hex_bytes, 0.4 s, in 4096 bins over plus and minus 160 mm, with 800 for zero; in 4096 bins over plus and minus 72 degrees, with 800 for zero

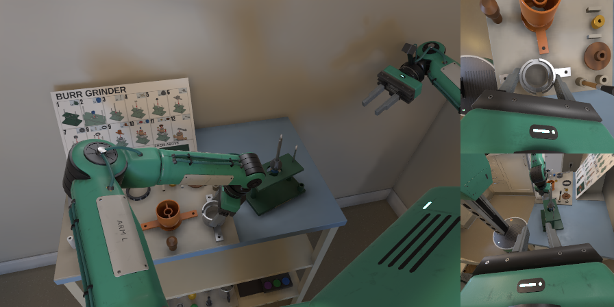R 416 538 729, -75 47 -46, -52 -1 85, 36. L -24 799 545, -42 91 2, 3 0 100, 71. Base. Camera 841, 2 71 70, 100 -3 0

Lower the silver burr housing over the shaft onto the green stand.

800800800800800800ACB83A7F578E8048027FE711800800800
